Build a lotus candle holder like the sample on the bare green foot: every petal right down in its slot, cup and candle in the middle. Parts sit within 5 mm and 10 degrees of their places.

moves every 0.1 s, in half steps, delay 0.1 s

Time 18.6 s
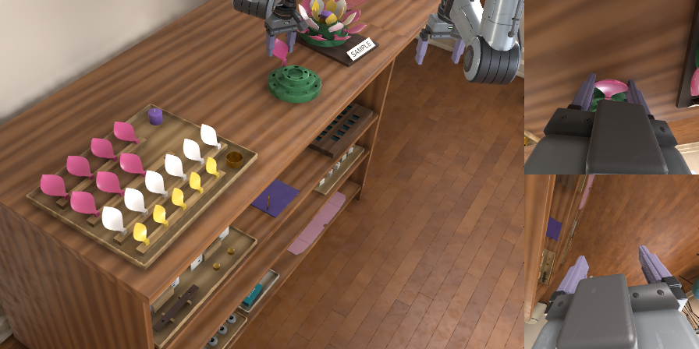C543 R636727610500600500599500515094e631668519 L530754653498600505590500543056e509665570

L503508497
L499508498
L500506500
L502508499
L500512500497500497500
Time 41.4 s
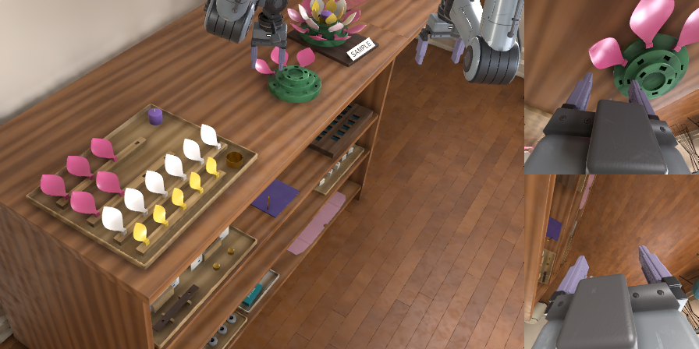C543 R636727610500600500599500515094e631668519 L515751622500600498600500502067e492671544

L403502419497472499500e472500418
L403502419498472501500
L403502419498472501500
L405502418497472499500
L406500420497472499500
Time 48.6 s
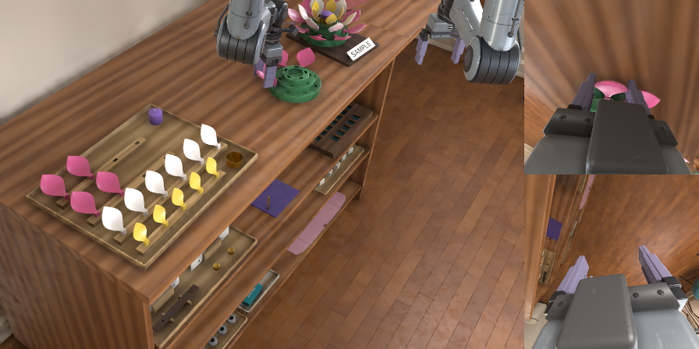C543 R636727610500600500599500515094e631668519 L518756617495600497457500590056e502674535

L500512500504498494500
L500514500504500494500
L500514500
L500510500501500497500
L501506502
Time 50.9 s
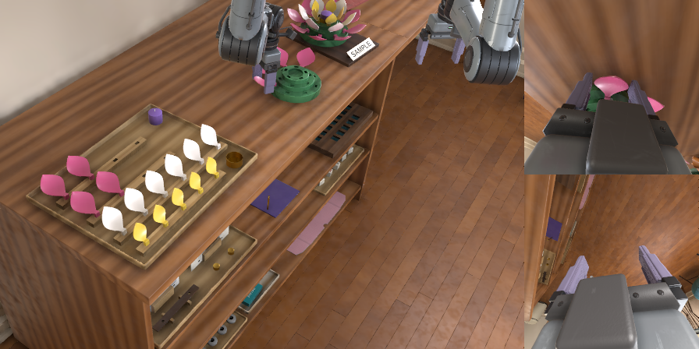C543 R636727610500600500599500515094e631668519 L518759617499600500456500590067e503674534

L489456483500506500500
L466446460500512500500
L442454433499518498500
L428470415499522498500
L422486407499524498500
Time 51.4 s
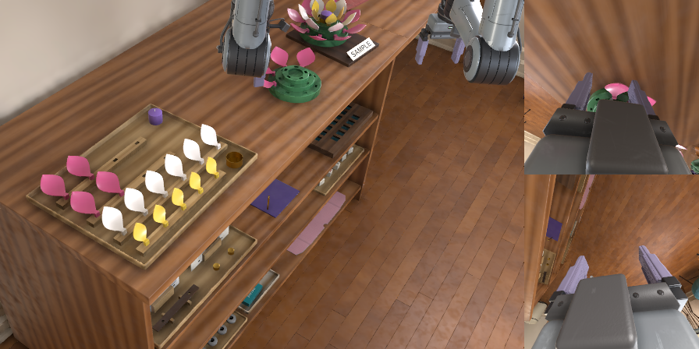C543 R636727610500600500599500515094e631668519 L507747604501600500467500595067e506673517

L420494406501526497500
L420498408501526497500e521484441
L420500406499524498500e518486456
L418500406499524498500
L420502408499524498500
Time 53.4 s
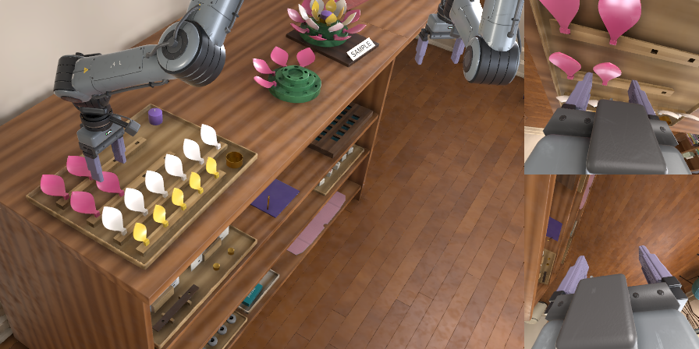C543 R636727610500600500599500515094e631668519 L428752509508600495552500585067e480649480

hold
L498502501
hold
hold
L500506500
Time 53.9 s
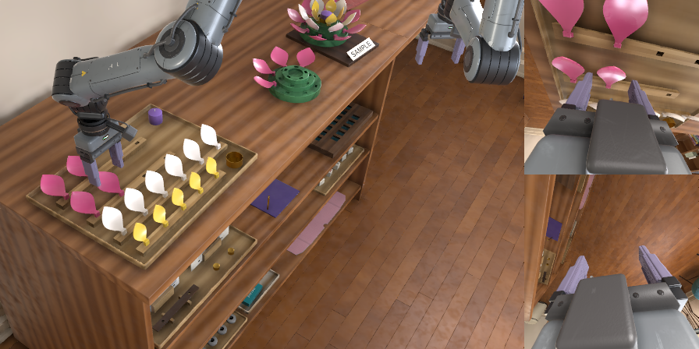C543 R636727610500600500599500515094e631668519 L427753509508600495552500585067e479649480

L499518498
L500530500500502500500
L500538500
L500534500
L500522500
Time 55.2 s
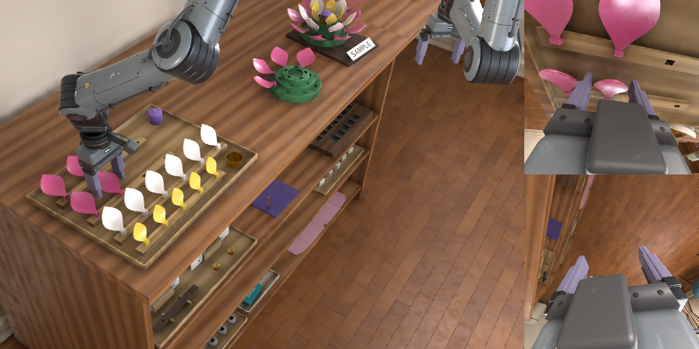C543 R636727610500600500599500515094e631668519 L427762508508600495553500585067e478652484

hold
hold
hold
L500488500
L500470500
L506444504500502500500
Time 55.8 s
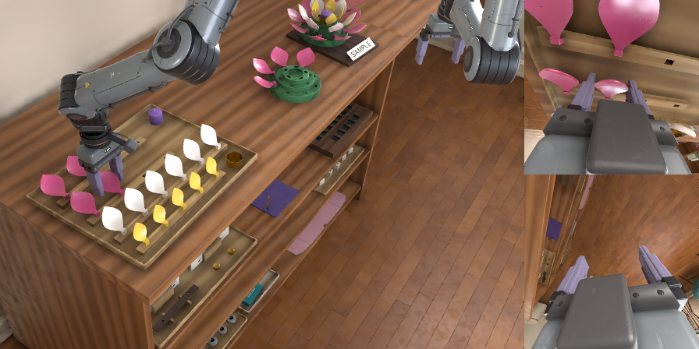C543 R636727610500600500599500515094e631668519 L427760509508600495553500585056e478651483

L517418515500506500500
L539418536500518500500
L564438560500528500500
L582466576502534499500e534508492
L588488582503538501500
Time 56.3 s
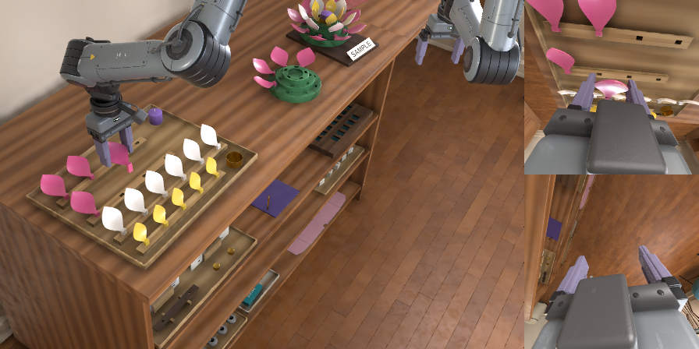C543 R636727610500600500599500515094e631668519 L437742518506600494566501575056e486648476

L589498584503540501500
L589500584503540501500
L589502584503540501500
L591502583503540501500
L589500584504538498500
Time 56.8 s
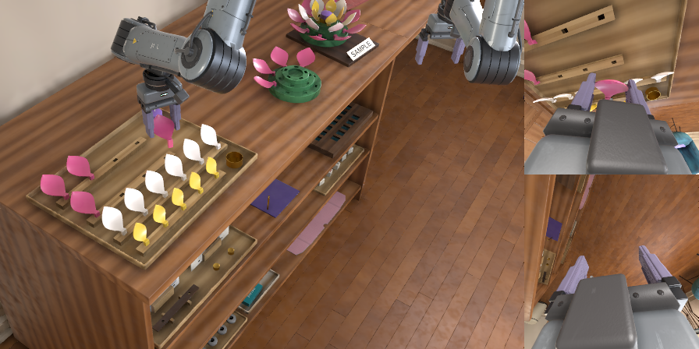C543 R636727610500600500599500515094e631668519 L462742541502600495589501545056e491653480

L588500582504538498500
L588500582503540501500
L589500584503540501500
L589500584504538498500
L589500584504538498500
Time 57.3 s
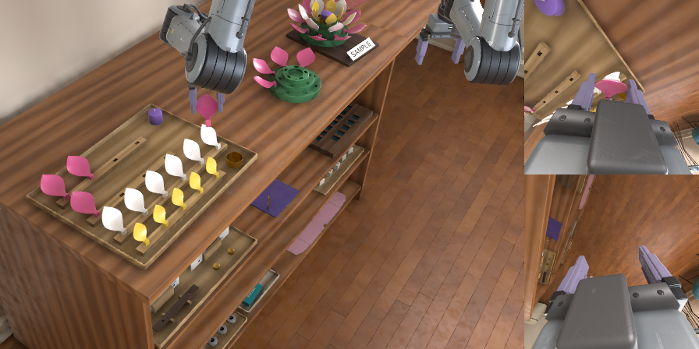C543 R636727610500600500599500515094e631668519 L486742565500600497600500509056e491662492

L590500582502540499500
L588500582502540499500
L589500584504538498500
L591500583504538498500
L590502582504540498500
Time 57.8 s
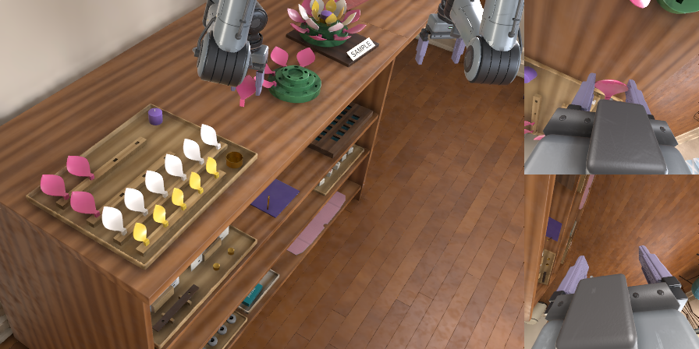C543 R636727610500600500599500515094e631668519 L511742588500600500596500472056e495671514

L589502584504540498500
L589502584503538497500
L591502583501538497500
L590504582501538497500
L590504582503538497500
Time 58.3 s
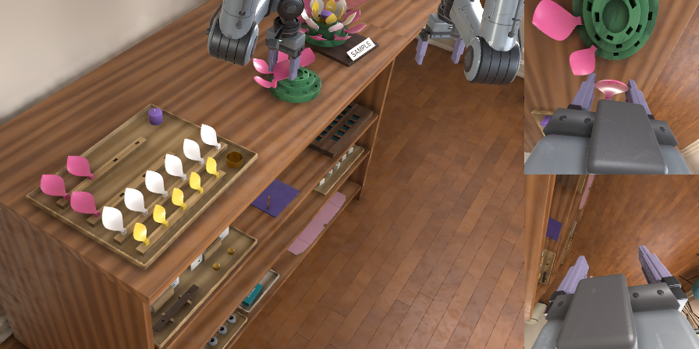C543 R636727610500600500599500515094e631668519 L536743611502600501579499438056e500673543

L588506582503538497500
L588510582503540497500
L584514578503536497500
L576516568503532497500
L558526550501524497500
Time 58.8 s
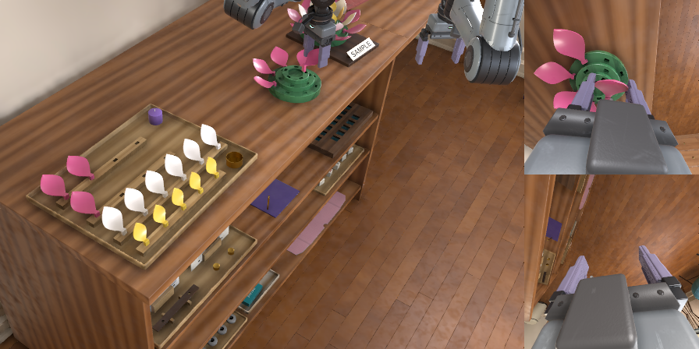C543 R636727610500600500599500515094e631668519 L559746634504600502552499415056e509664572

L536536528501514497500
L516538513501506497500
L505532502502502499500
L502520499
hold
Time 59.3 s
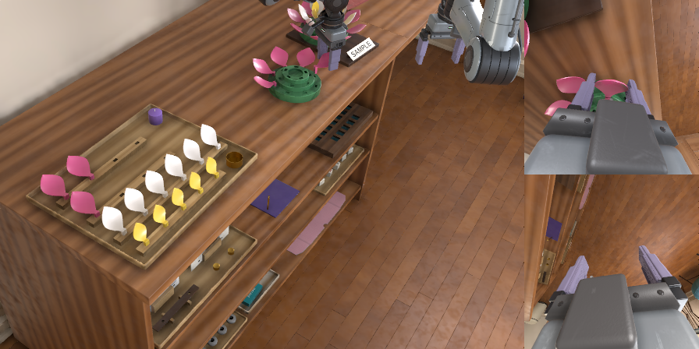C543 R636727610500600500599500515094e631668519 L566754640505600502543500410056e515660579

hold
hold
L499504498
L497506499
L497508499
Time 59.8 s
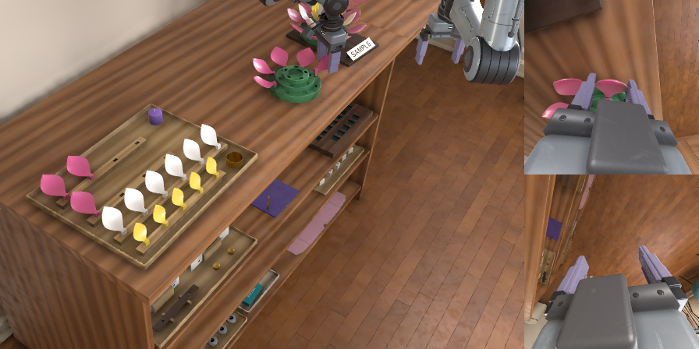C543 R636727610500600500599500515094e631668519 L566756639505600503543500410056e515660579

L500508500
L500510500497500503500
L500510500496500506500
L500512500499500507500
L500512500498500505500
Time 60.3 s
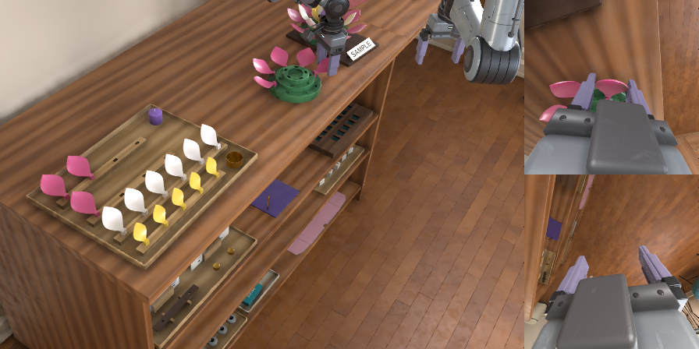C543 R636727610500600500599500515094e631668519 L566758639502600501543500410056e519658581

L500510500
L500508500
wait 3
L500500500500500500511
hold
hold
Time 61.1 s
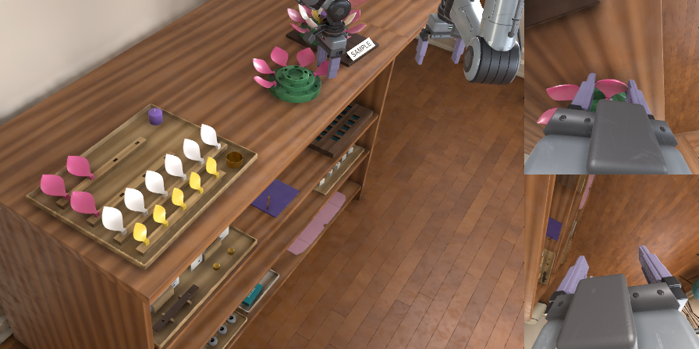C543 R636727610500600500599500515094e631668519 L566760639501600500543500410056e521657582

hold
hold
hold
L500490500
L500472500
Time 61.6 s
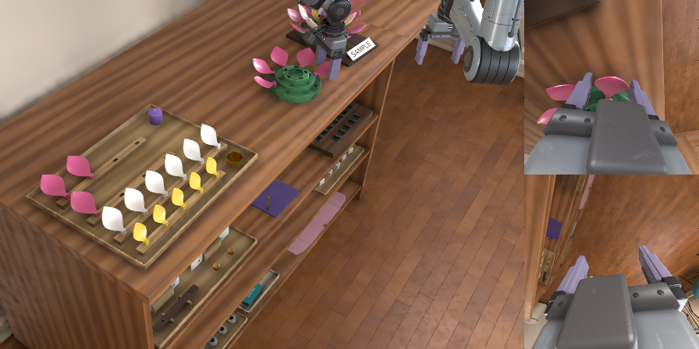C543 R636727610500600500599500515094e631668519 L566759639501600500543500410067e520657582

L481464486500492500500
L447468461498480501500
L416478438499470503500
L403484428499464503500
L400490427498462501500
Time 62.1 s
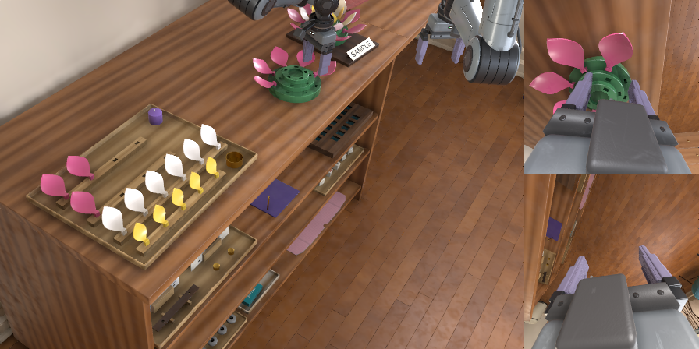C543 R636727610500600500599500515094e631668519 L551751628500600500561500420067e503667565

L398494427498462501500
L398498426496462502500e450516406
L399498425496462502500
L400498427499462503500
L400498427499460503500
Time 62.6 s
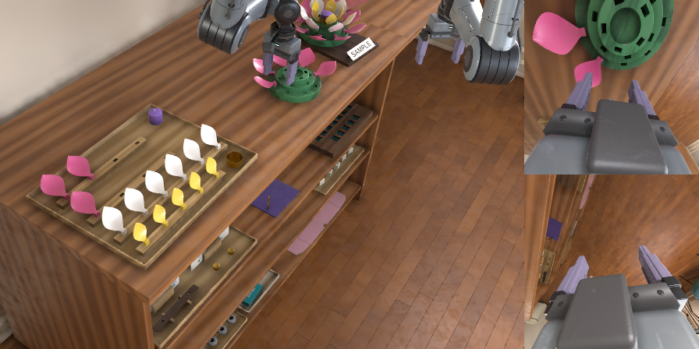C543 R636727610500600500599500515094e631668519 L523750608499600499585500447067e490671538

L400498427496462502500
L400500427496462502500
L402500426498462501500
L402500426498462501500
L401500429498462501500
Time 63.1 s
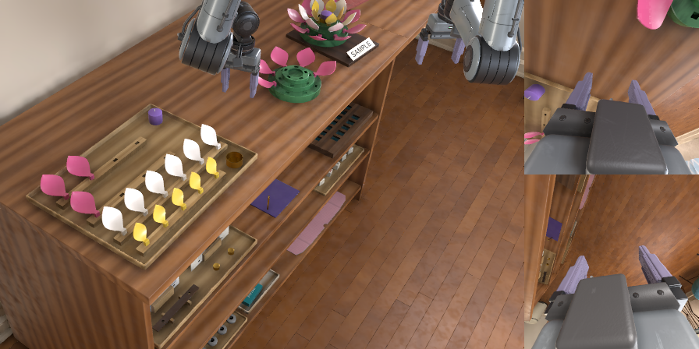C543 R636727609500600500599500515094e631668519 L496749587500600496598500481067e483668514

L402498430498462501500
L403498428498462501500
L403500428498464501500
L403500428498464501500
L403500428497462499500
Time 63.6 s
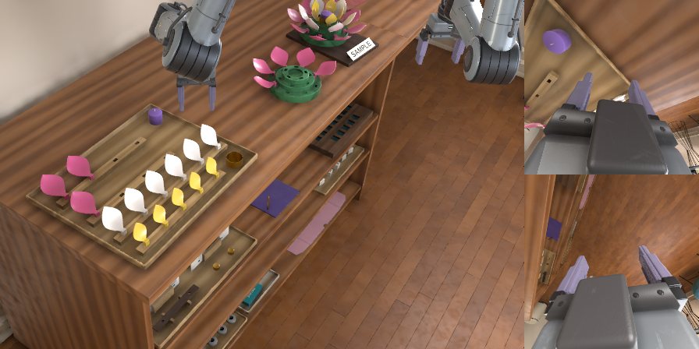C543 R636727610500600500599500515094e631668519 L469749567501600495599500517067e478660498

L401500429497462499500
L401500429498462501500
L403500428498462501500
L403502428498462501500
L403502428497462499500
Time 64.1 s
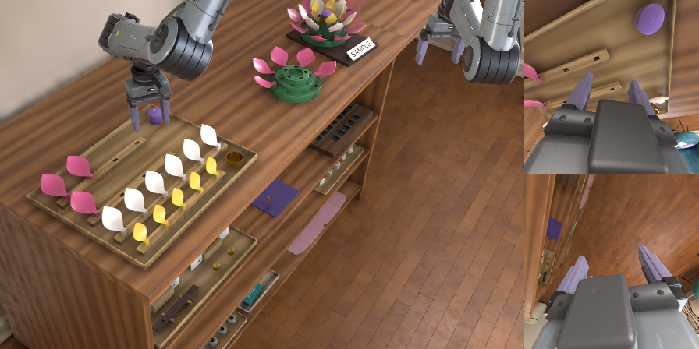C543 R636727610500600500599500515094e631668519 L442749547504600494586500552067e473653490

L403502428497462499500
L402502430498464501500
L404504430498464501500
L412506435500466500500
L423508445500470500500
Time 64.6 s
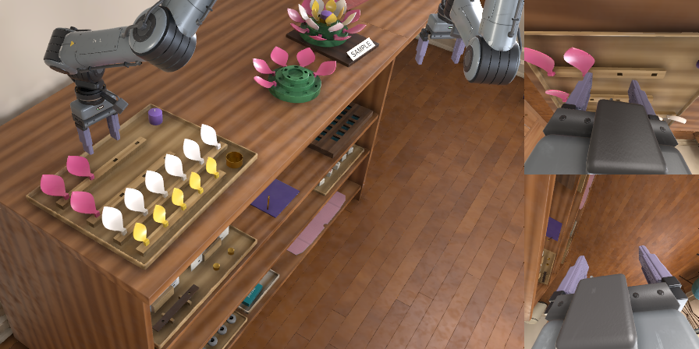C543 R636727610500600500599500515094e631668519 L416750527507600495563499578067e465649492

L444512460498478501500
L466514475498488501500
L484514487500494500500
L493508494
hold
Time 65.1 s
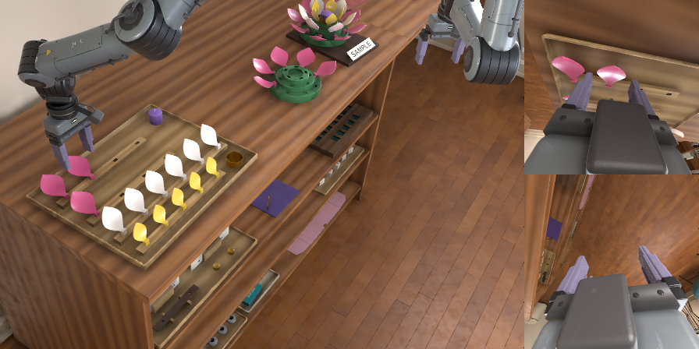C543 R636727610500600500599500515094e631668519 L407753521508600496553499585067e460647496

hold
hold
L500510500498500501500
L501524502
L501534502
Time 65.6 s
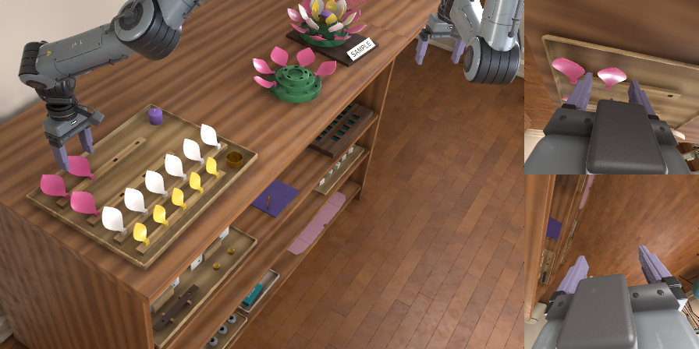C543 R636727610500600500599500515094e631668519 L407756521508600495553500585067e459648498

L500536500
L500528500
L500518500
L500508500
hold
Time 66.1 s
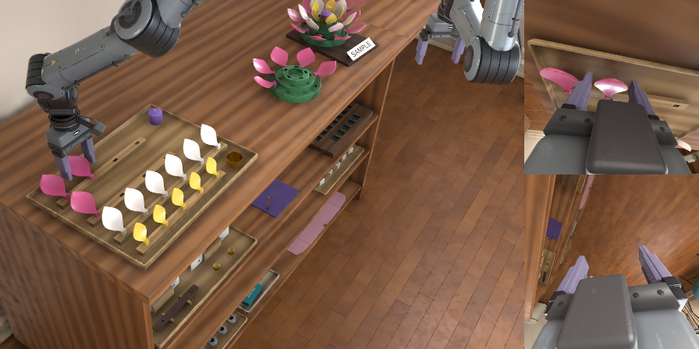C543 R636727610500600500599500515094e631668519 L407762521508600495553500585067e458650503

L500500500
hold
L502500499500500500480
L500500500
hold
hold
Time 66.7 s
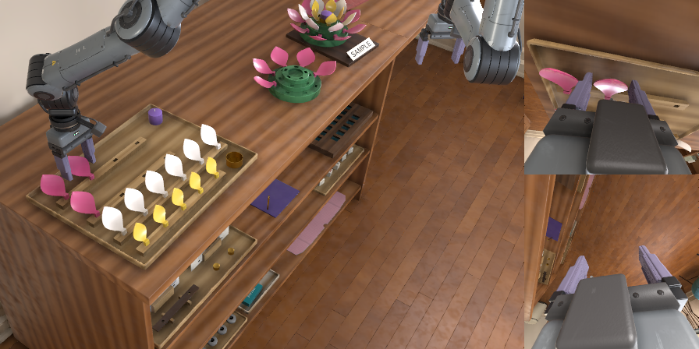C543 R636727610500600500599500515094e631668519 L407762521508600495553501585067e459650502

hold
hold
L500498500
L500482500
L506462504500498500500
L533450521500486500500
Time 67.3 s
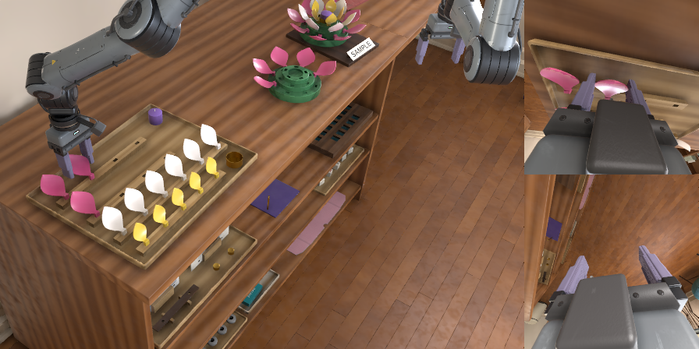C543 R636727610500600500599500515094e631668519 L407759521507600495553501585056e460649499

L565450542502474499500
L590462556503466501500
L600474563502460504500
L605484569501458502500
L605488571501458502500
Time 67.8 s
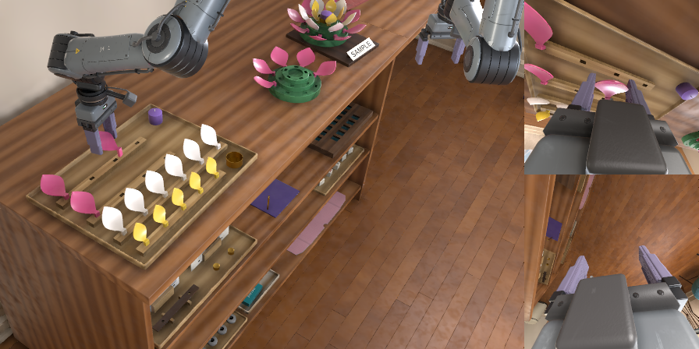C543 R636727610500600500599500515094e631668519 L427749534506600498526501596056e479656491

L605492571502456504500
L606496568502456504500
L606498568501458502500
L605498569499458503500
L604498567499458503500
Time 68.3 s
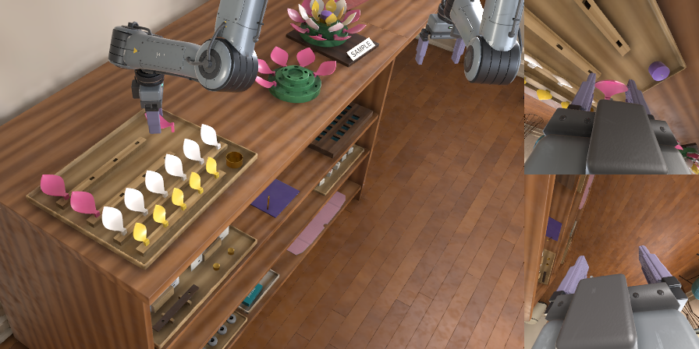C543 R636727610500600500599500515094e631668519 L456747554503600500485500599056e503665496

L604500567500458504500
L604500567500458504500
L603500565499458503500
L604500567499458503500
L604502567500458504500
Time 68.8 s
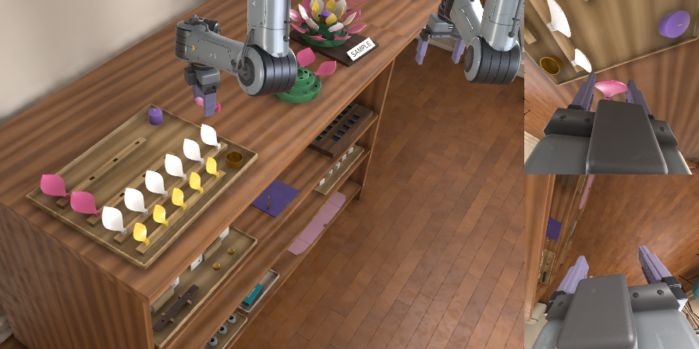C543 R636727610500600500599500515094e631668519 L485747573500600499447501585056e514666496

L604504563499458503500
L604504563499460503500
L606506568499460503500e478522557
L601508566498458501500e499524570
L598508559498462501500e512522575
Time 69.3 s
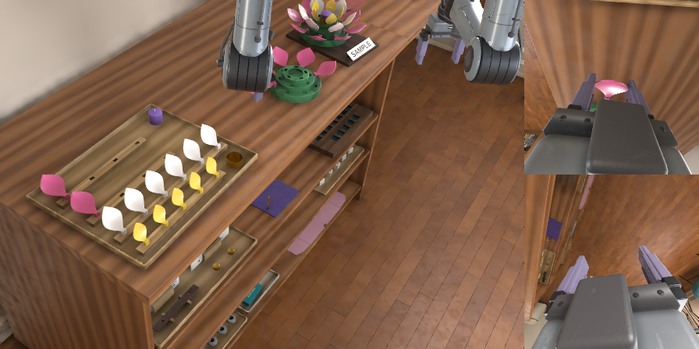C543 R636727610500600500599500515094e631668519 L514748591498600497418500558056e506670508

L582510552497466503500e519518577
L567516541498472501500e530514566
L550520531498480501500e536508550
L527522517500490500500e532504530
L509520507500496500500e522500512
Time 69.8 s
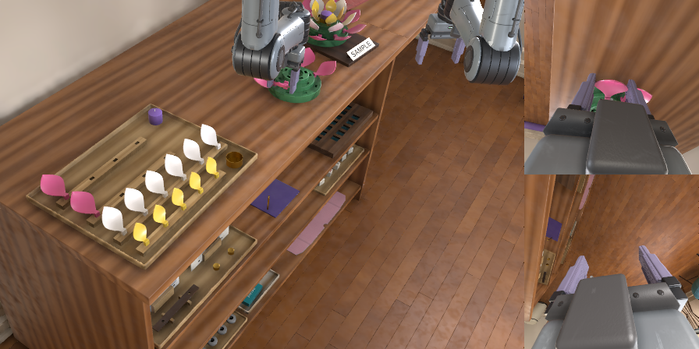C543 R636727610500600500599500515094e631668519 L532752603498600494406501534056e514674523

L500512500
L500504500
hold
hold
L499504498
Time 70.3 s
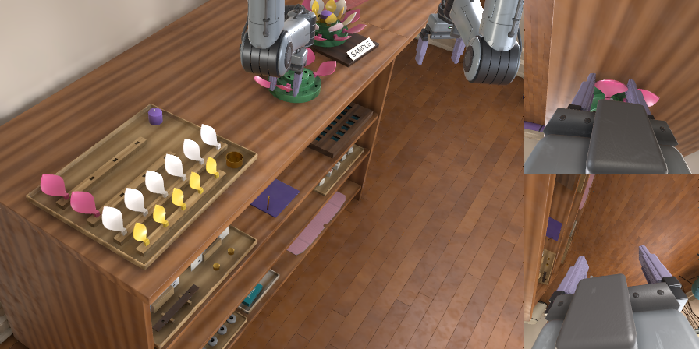C543 R636727610500600500599500515094e631668519 L533755603498600494406501533056e515674524

L499506498501498502500
L500508500
L501508502502500499500
L501508502506500498500
L499512498507500497500
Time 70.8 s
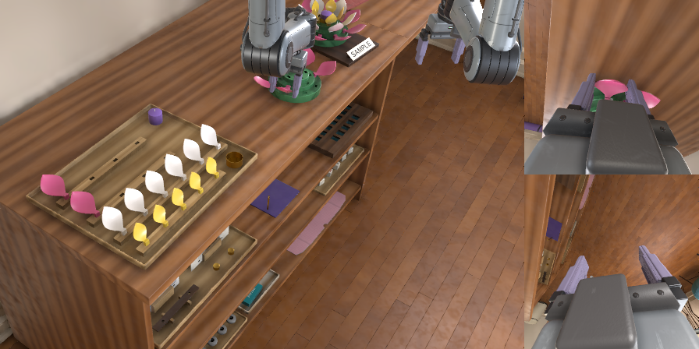C543 R636727610500600500599500515094e631668519 L533757603498600495405500533056e517673523

L500512500506500498500
L500512500504500498500
L500510500
L500508500
hold
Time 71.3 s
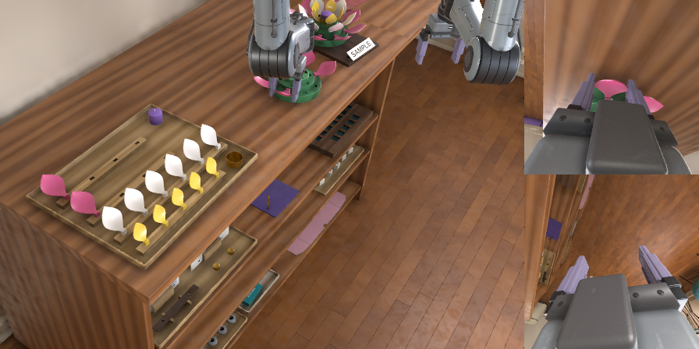C543 R636727610500600500599500515094e631668519 L533760603500600499406500533056e519673522

hold
L501502502500500500511
hold
hold
L501500502
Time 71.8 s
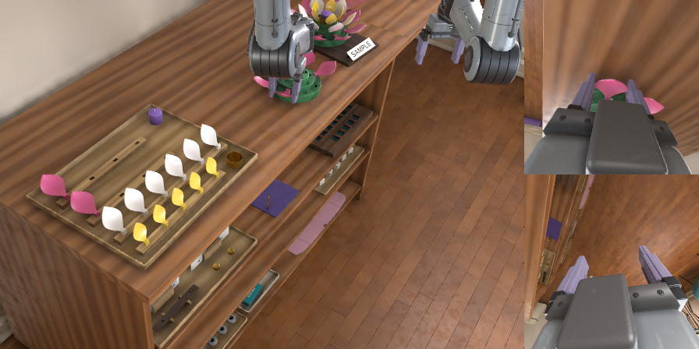C543 R636727609500600500599500515094e631668519 L533760603500600499406500533056e519673522

hold
hold
hold
Le492500497
Le483502496
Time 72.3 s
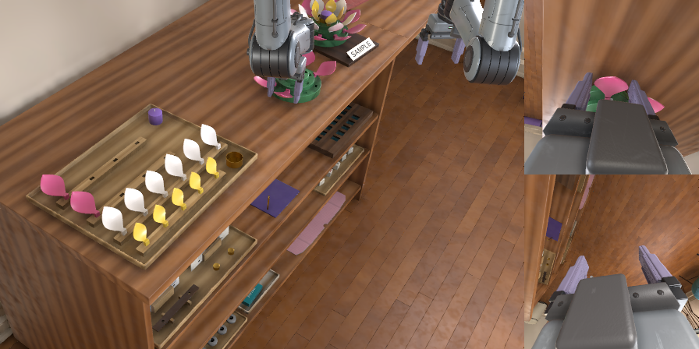C543 R636727610500600500599500515094e631668519 L533760603500600499406500533067e519673522

L498498501
L500482500e482500492
L498464496502502499500
L476448478502510499500
L451442455500520500500
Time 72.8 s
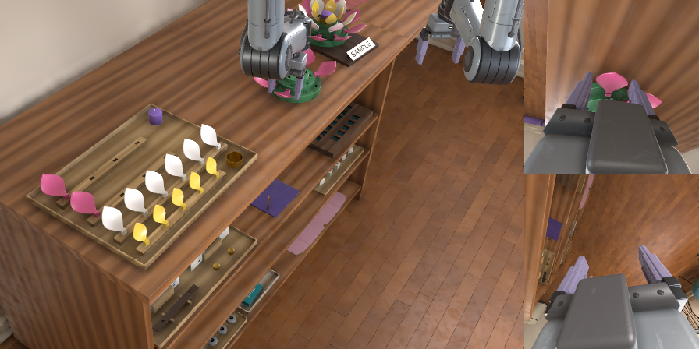C543 R636727610500600500599500515094e631668519 L532754602500600500406500534067e513673517

L428460432500530500500
L414484419502538499500
L409498412502542499500
L407500413502540499500
L406500416502540499500e563464439
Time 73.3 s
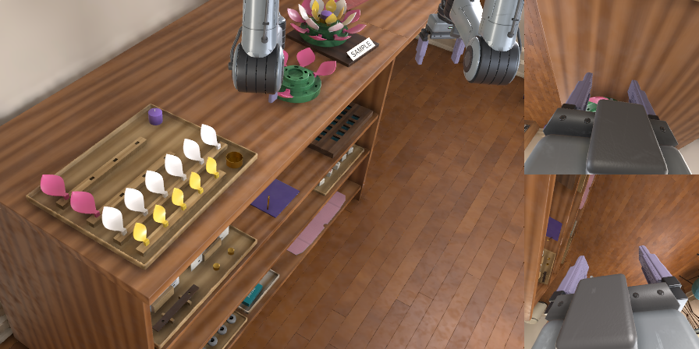C543 R636727609500600500599500515094e631668519 L511747582501600501422500563067e516665493

L406500414499540498500e572470464
L406502414499540498500e569480489
L407502413502540499500e539492501
L407500411502540499500e505504507
L407498411499540498500e486512512
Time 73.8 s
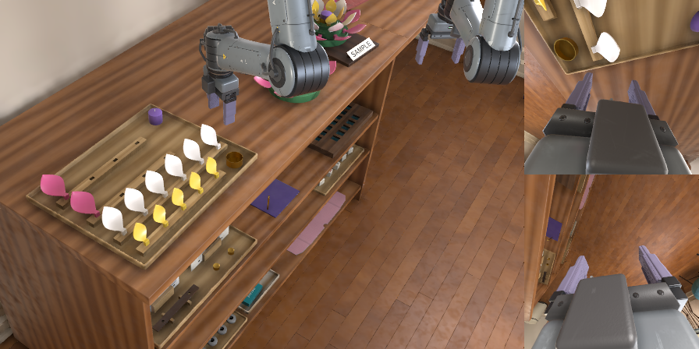C543 R636727610500600500599500515094e631668519 L486747558503600502451499587067e529660489

L410500414499540498500e465512510
L410502414501540497500e439506493
L409500412498540496500
L407500413498540496500
L407500413499540498500
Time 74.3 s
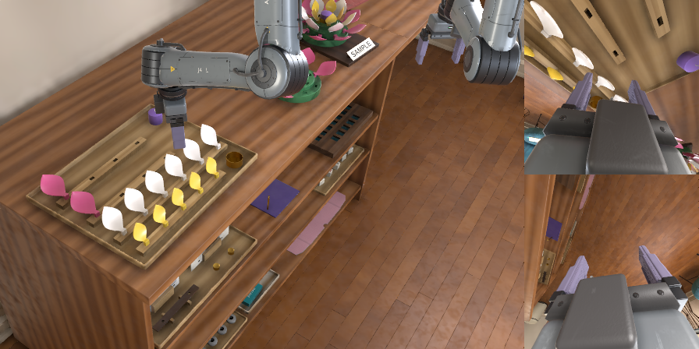C543 R636727609500600500599500515094e631668519 L460747534506600501488500599067e512661486

L409500412499540498500
L407500413499540498500
L406500414499540498500
L407500413499540498500
L411500416499538498500
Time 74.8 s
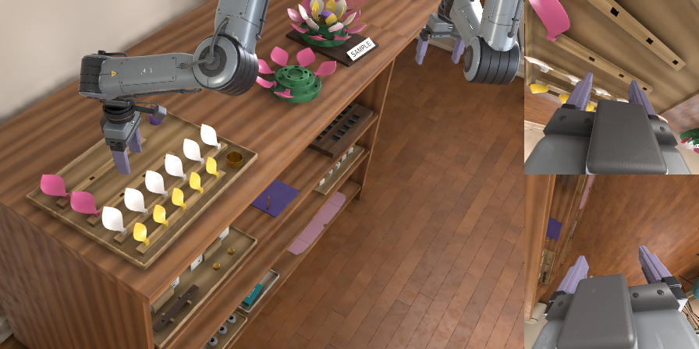C543 R636727610500600500599500515094e631668519 L435747509508600498526500596067e489651478

L421502425499534498500
L432502435498530501500
L453504455498522501500
L473506472500512500500
L488504488500506500500
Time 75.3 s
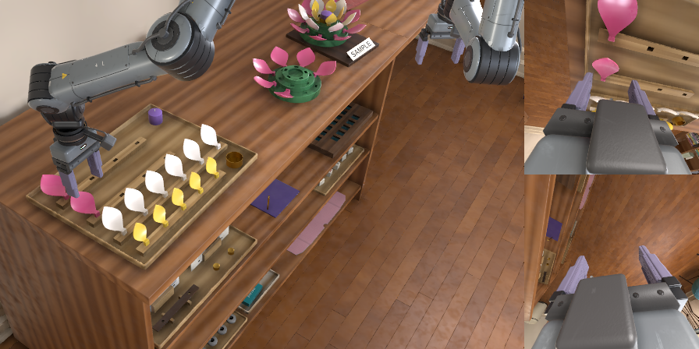C543 R636727610500600500599500515094e631668519 L417748492508600496552500586067e474644478

hold
hold
hold
L499518498
L499538498
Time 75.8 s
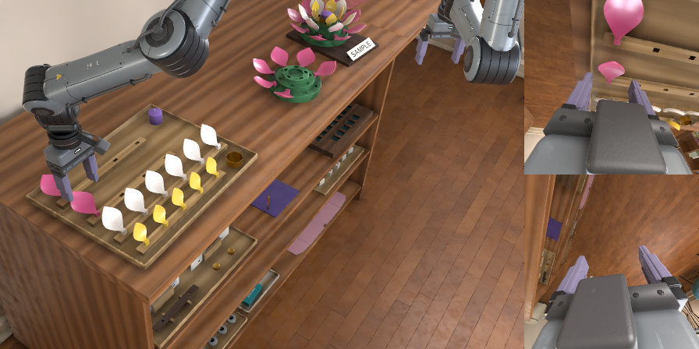C543 R636727610500600500599500515094e631668519 L416750491508600495553500585067e473644479

L501550502
L501554502
L500544500
L499526498
L499512498
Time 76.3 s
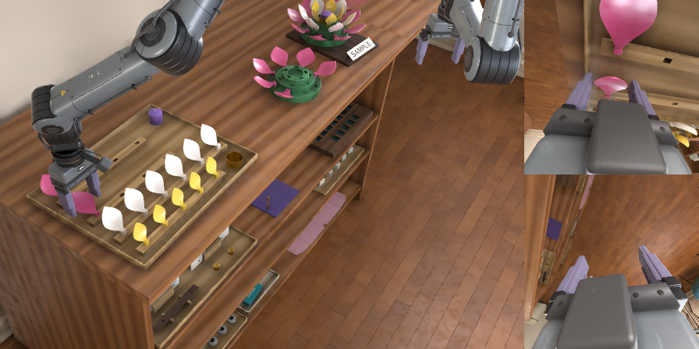C543 R636727610500600500599500515094e631668519 L416762491508600495553500585067e470648486

hold
hold
hold
L500500500500500500480
hold
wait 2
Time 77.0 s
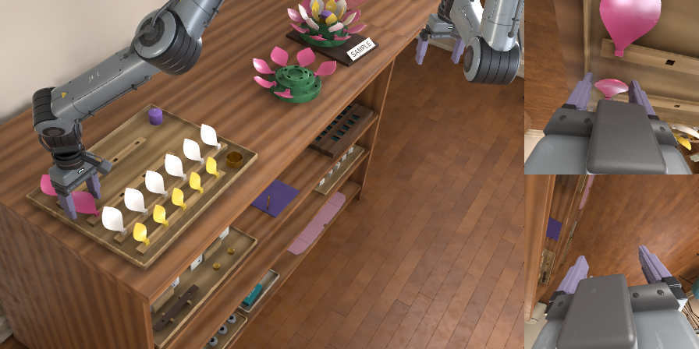C543 R636727610500600500599500515094e631668519 L416762491508600495553500585057e470648486

hold
hold
L500496500
L500480500
L503460503
L513432510500506500500
